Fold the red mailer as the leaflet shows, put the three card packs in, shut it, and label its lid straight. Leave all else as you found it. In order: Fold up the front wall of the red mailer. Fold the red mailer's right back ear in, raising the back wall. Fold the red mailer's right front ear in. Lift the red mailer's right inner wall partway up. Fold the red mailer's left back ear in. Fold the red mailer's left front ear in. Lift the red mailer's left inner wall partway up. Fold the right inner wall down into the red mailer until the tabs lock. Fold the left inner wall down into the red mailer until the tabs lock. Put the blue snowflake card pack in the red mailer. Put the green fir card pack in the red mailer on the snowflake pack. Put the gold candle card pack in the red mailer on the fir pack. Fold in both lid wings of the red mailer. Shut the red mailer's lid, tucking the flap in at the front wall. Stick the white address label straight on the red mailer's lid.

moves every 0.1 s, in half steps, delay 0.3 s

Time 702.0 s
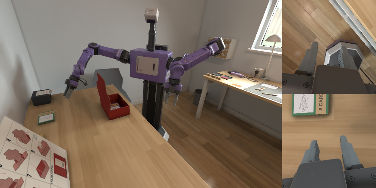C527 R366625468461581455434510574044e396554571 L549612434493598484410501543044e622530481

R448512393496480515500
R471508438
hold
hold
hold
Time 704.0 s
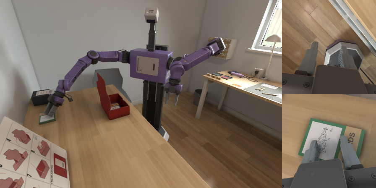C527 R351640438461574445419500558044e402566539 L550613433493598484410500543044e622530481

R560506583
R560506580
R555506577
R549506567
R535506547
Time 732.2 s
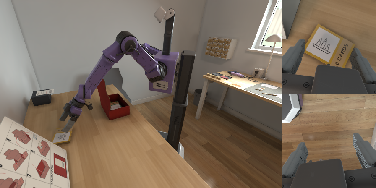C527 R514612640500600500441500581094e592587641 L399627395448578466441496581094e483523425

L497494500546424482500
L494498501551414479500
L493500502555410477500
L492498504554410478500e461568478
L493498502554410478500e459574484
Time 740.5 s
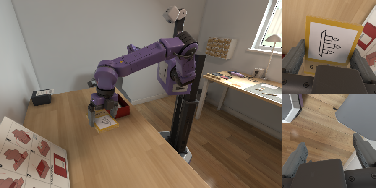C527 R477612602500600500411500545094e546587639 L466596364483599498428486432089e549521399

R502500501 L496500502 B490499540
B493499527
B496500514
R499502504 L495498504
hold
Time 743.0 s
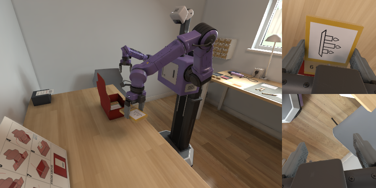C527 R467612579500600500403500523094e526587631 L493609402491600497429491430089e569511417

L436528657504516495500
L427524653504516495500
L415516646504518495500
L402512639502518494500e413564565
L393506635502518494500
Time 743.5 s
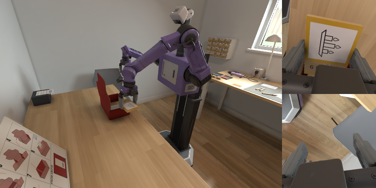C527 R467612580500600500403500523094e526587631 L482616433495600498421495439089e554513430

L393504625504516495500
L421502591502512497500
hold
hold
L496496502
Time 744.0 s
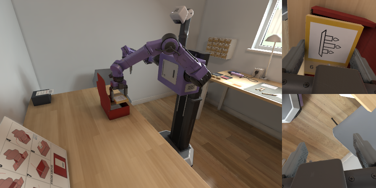C527 R467612580500600500403500523094e526587631 L464618460500600499414500449089e537526444

hold
L498498499502500501500
L492520497
L483558490
L480588487
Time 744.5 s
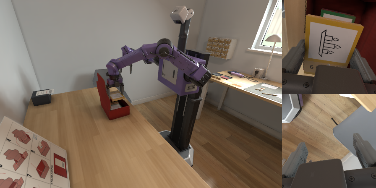C527 R467612579500600500403500523094e526587631 L458618467501600500413501451089e533531448

L484594491
L491580496
L498560499499500502500e484534498
L500538500
L500520500
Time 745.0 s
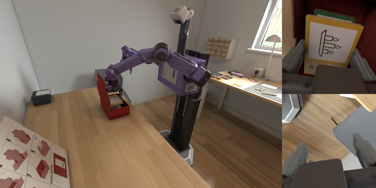C527 R467612579500600500403500523094e526587631 L456629465501600501413501451089e529538448

hold
hold
hold
hold
hold
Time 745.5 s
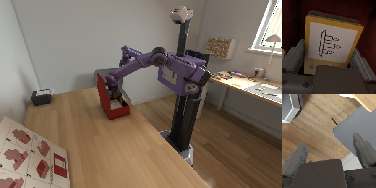C527 R467612579500600500403500523094e526587631 L455637465500600500413500451089e527543447

L501500498
hold
hold
L500498497
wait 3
R477494458493490500497 L500500500500500500505
R454486415487480498500 L502492501
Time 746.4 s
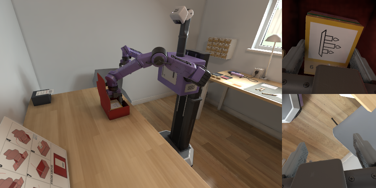C527 R467612579500600500403500523094e526587631 L455637465500600500413500451089e527543447

R433480379481472498497 L508450503
R426480366480468497500 L514406501500504500500
R425478363477468498497 L532386487497522508500
R424478365476468499500 L550394467492544514500
R425476363476468499497 L560430440489566522500e578400443
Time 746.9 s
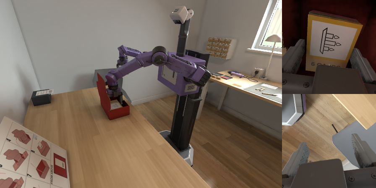C527 R460611567502600493401503513088e518579629 L456634465500600500413500451094e527541447

R422478361476466499500 L564464418486584525497e583416423
R422480358476466499497 L562488404484594528500e584434406
R423480357474466498500 L563498400483598530497e587448398
R425480358474468498497 L565498401481598531500e592464392
R426480359474468498500 L565498404483600530497
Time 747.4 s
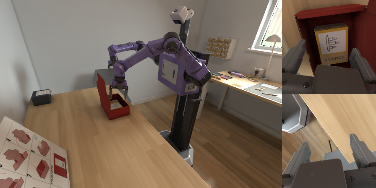C527 R447607544507598481400506493082e500551615 L464618458489599496403489479091e540523440

R426480359474468498497 L565500404483600530500
R426480359476468499500 L564500405483600530497
R425480358477468498497 L560502405483598532500
R430482367477470498500 L555500411483598532497e635592339
R452488401481478498497 L539494419483598532500e633626347
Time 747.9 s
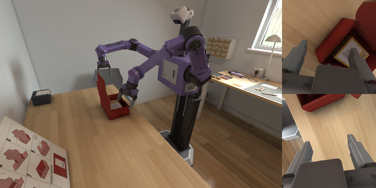C527 R431603516516594469405505469073e484545590 L476618438466594500417470546085e559515418

R475494441 L522488431481598531497e615646371
R492498477494494501497 L499480444481598531500
L480472460481598531497
R498500503499500502497 L456464475481600531500
L435460486483600532497
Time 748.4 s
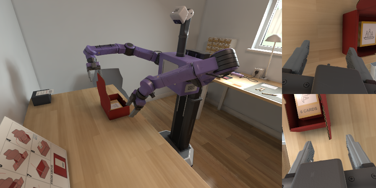C527 R419600493524589460412502452067e476552562 L486617421452586519473465590076e584533388

R498500499500500500497 L417454497482600534500
L406448509483600535497
R500500500500500500497 L400444517483600535500
L403446519486594532497
R499500502500500500497 L428462516489568524500
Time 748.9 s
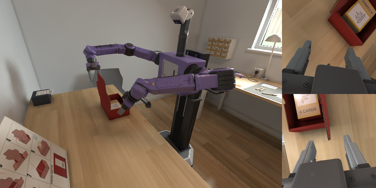C527 R419600493524588460413501451058e476552561 L476609415457579543549481585067e583549381

L460478510495538514497
R502498501500500500497
L498496499500504503497
R503498500500500500497
L500500500499500502497
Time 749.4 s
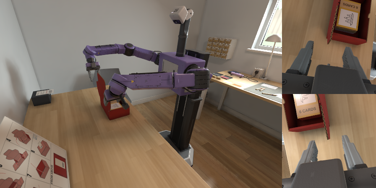C527 R419600493524588460413501451049e476552561 L461601418469577556586497551061e562552386

R497502500500500500497
L500500500500500500497
hold
L501500498500500500497
L500500500
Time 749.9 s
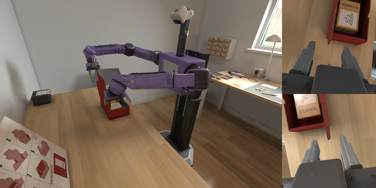C527 R419600493524588460413501451043e476552561 L461601418469577556587499550052e562552387

Re496512505 L499500502500500500497
Re494522508
R502500501e491528508 L500500500500500500497
Re491534508
Re492536507
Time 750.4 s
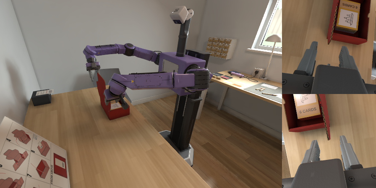C527 R419600493524588460413501451043e476553561 L461601418469576556587498550046e562552387

Re492538504
Re495534504
hold
hold
hold
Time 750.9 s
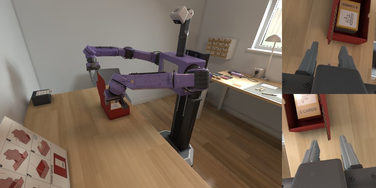C527 R419600493524588460413501451043e475559563 L461601418469576556587498550043e561552387

hold
R501502498 L500502503
R506522489 L494518515
R511544478 L485538529
R516562472 L479554542e474522508
R517568470 L475558544
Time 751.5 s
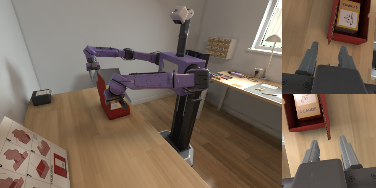C527 R419600493523588460413501451043e474562563 L461601418469576556587498550043e561552387

R514550478 L481544531
R510528487 L491524518
hold
R501500498500498500500
R500500500
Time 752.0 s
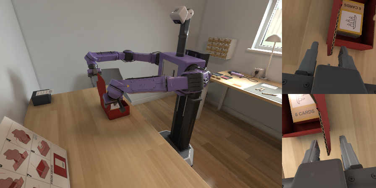C527 R422611488524588460413501451043e474566563 L457611425469577556587498550043e557556388

R500500500500498500460 L500500500500500500460
R500500500500500500460 L498500499500500500460
R500500500500500500472 L500500500500500500462
hold
hold
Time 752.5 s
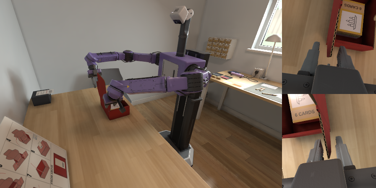C527 R422611487524588460413501451028e474566563 L457611425469577556587498550038e557556388

hold
Le499488504
Le496468512
Le490448523
Le486436532
Le484434538
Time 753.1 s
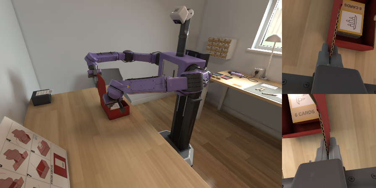C527 R422611487524588460413501451006e474566563 L457611425469577556587498550006e556556389

Le482434544
L500500500e477436550
Le476440555
Le474444561
Le472448564
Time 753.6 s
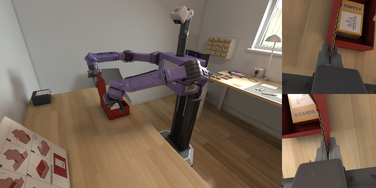C527 R422611487524588460413501451006e474566563 L457611425469576557587498550006e554545394

Le469454567
Le469458571
Le466466575
Le465472579
R506498502500516500500 L502500504497486500500e482462574
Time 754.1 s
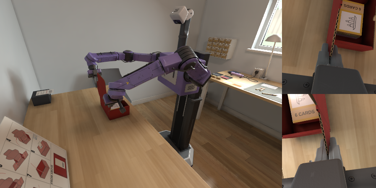C527 R422611487524588460413501451006e474566563 L457611425469576557587498550006e549534405

R515498506500538500500e504502568 L510500510497462500500
R526498509500564500500 L517498518498436499500
R534498508499582502500 L522498527498416499500
R541500506499596502500 L525498534498406499500e554424571
R546500499498602503500 L524500538499400502500e554434571
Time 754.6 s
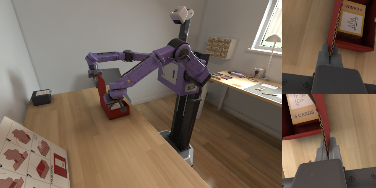C527 R422611488521589459410501457006e474566566 L457611425465576555583499555006e545527419

R546502495498594503500 L522502537498406503500e547452548
R540502493495580504500 L519506534496420505500
R533502490492566504500 L517508530498434503500e538510416
R528504489494560505500 L514508528498440503500e523530397
R531506486488568509500e508474503 L511508531497434510500e497538425
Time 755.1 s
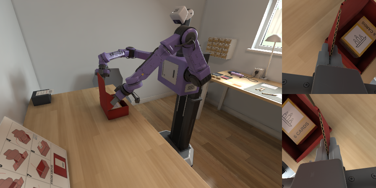C527 R429611489490588454402499518006e478561586 L461611431439576523536500593006e555513431

R536510485485580514500e503472492 L508508539496420522500
R541516486476586519500e499476482 L506512545495416534500
R539520485469582524500e491486468 L504514548495418544500
R533524490465566533500e489504474 L506522542491434551500
R529528495461546541500 L509526534487454558500e415538616
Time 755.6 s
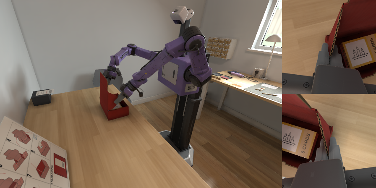C527 R436612487464584460422496562006e480556589 L464613436432573489488504599006e558516418

R527532501463526545500 L514530525481474556500e425548609
R522532504466512545500 L516528519479490552500e433556595
R516530505473504539500 L514526515479498544500e443558575
R512526504479500534516 L510522510482500537500e452558554
R508518503488500523500 L508516503485506524500e468544529
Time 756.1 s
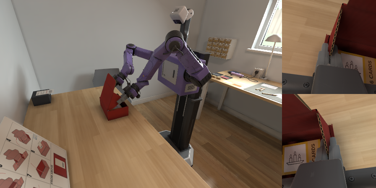C527 R442616485434566466454500589006e479557585 L465617443426550455448499585006e542522438

R506510502 L507510498486510509500e484524505
R525502514503494502500 L505506496490512500500e495508494
R551498529512488494500
R568494539520488483500
R568492539522492474500
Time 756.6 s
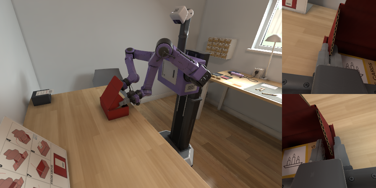C527 R445622486419542459456504590022e477565585 L467621445416521450448497586006e533531449

R550490533520496470500
R528490529517500470500 L501502498498500499500
R491478548525496466500
R459462577535490461500
R441438588551470459500e557466578
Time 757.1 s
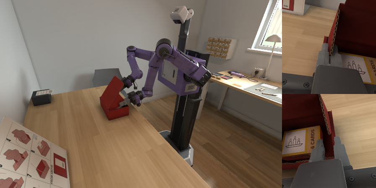C527 R456620493427554459451500587022e480561592 L468621445414521453451499587006e533531448

R444420578563448460500
R458408546569424465500
R471398515569408469500
R487392480563398473500e477438425
R499388454556392475500e469438399
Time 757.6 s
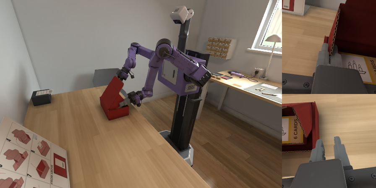C527 R450613506447580471441490580022e489554604 L468621444414520452451500587006e533531448

R511392426549390475500e465442371
R520402404545390474500e469446346
R527430378538398476500e472462328
R533462357528408479500e480482317
R540500347518428483500e487504325
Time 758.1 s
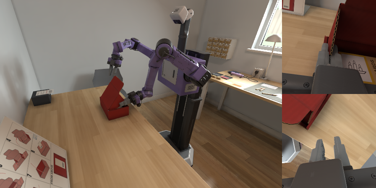C527 R446592504479597485403482518022e486543591 L468621445414520452451500587006e533531448

R545526348511448488500e499518339
R538532386506468492500
R523524432
R511512473
hold
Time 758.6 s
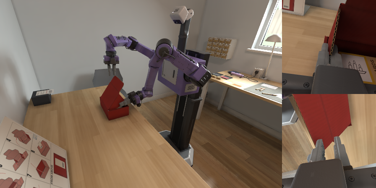C527 R453584477499600499410498457022e482539556 L468621444414520453452500587006e533531448

hold
hold
hold
hold
R497500500
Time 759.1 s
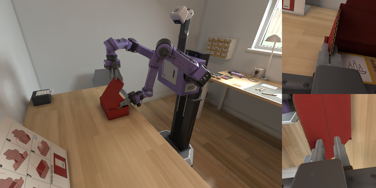C527 R456587468500600500413500451022e482540547 L468621444414521452451500587006e533531448

hold
R497500500
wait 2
R500518500500502500527
R504536501
R512548504
R518550509500502500500
R520554510e488520523
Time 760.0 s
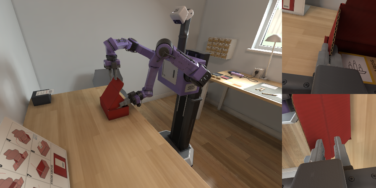C527 R456588468500600500413500451037e482541547 L468621444414521452451500587006e533531448

R516560509
R508562506
R499560502499500502504
R491554496
R486550492498500503493
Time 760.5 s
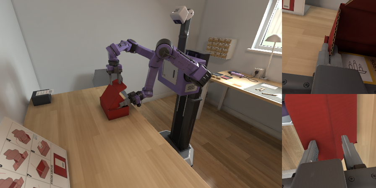C527 R459597470501600500412501452050e480544551 L468622444414520453451500587006e533532448

R481540488494500511500
R480534490490500520488e492516514
R480530490485500529500e491512528
R485528494483500532500e492508537
R488520496486500525500e495504529
